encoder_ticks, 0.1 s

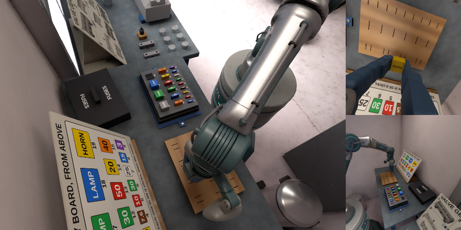R joints -41 28 88 0 64 33, 471 384 953, 0 0 -100, -14 99 0, 27. Torso joints 64. Camera 602 475 1524, -19 -45 -88, -96 26 7
1581,2366,3045,2047,2776,2426,27,64

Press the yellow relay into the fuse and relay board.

1621,2323,3083,2048,2783,2387,16,64
